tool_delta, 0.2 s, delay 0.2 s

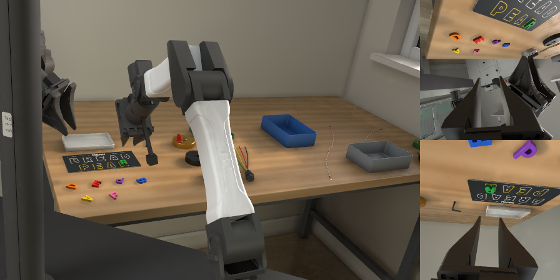R -148 515 1104, -32 69 64, -90 -1 -44, 28. L -295 473 1053, 78 59 -22, 39 -18 90, 30. Camera 601, 5 40 92, 99 -13 0

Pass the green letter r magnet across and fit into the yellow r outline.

R501500495500501500500 L500500500500500500500
